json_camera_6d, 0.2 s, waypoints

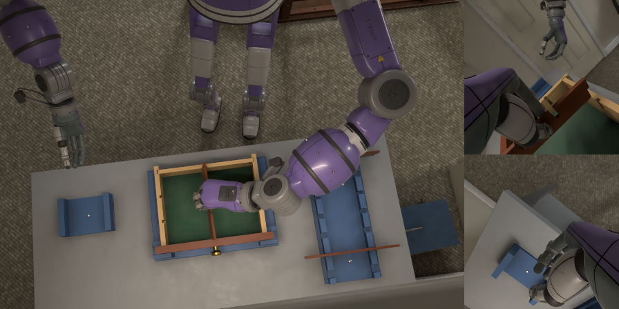R -411 22 1106, 11 99 -2, -11 3 99, 16, tips 15 31 125, 22 62 125, 4 62 125, -12 63 122. L -55 102 1056, -30 27 92, 95 19 25, 0, tips 16 -40 124, 20 -57 126, 4 -53 125, -13 -50 121. Base. Camera 1193, 0 -22 -98
{"right": {"position": [-0.411, 0.022, 1.106], "rotation": [-0.987, 0.107, -0.117, -0.114, 0.030, 0.993], "gripper": 0.016, "thumb": [0.015, 0.031, 0.125], "index": [0.022, 0.062, 0.125], "middle": [0.004, 0.062, 0.125], "ring": [-0.012, 0.063, 0.122]}, "left": {"position": [-0.055, 0.102, 1.056], "rotation": [0.111, -0.944, 0.312, 0.949, 0.194, 0.249], "gripper": 0.000, "thumb": [0.016, -0.040, 0.124], "index": [0.020, -0.057, 0.126], "middle": [0.004, -0.053, 0.125], "ring": [-0.013, -0.050, 0.121]}, "base": [0.000, 0.000, 0.000]}

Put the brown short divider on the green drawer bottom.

{"right": {"position": [-0.412, 0.022, 1.106], "rotation": [-0.987, 0.108, -0.117, -0.114, 0.030, 0.993], "gripper": 0.016, "thumb": [0.015, 0.031, 0.125], "index": [0.022, 0.063, 0.125], "middle": [0.004, 0.062, 0.125], "ring": [-0.012, 0.063, 0.122]}, "left": {"position": [-0.055, 0.102, 1.057], "rotation": [0.113, -0.943, 0.313, 0.948, 0.197, 0.251], "gripper": 0.000, "thumb": [0.014, -0.058, 0.116], "index": [0.020, -0.047, 0.123], "middle": [0.005, -0.047, 0.121], "ring": [-0.013, -0.049, 0.121]}, "base": [0.000, 0.000, 0.000]}
